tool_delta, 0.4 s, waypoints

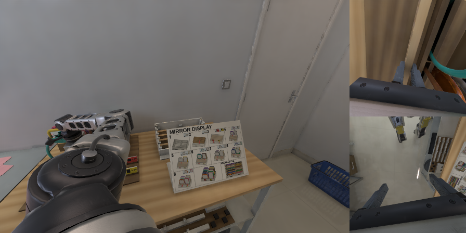R 295 157 -20, 0 100 0, -57 0 82, 110. L -482 450 471, -3 100 8, -28 -9 95, 18. Base. Head 55 25. Camera 561, 0 42 91, 100 0 0

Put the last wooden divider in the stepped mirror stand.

R500500500 L447474453510500500482
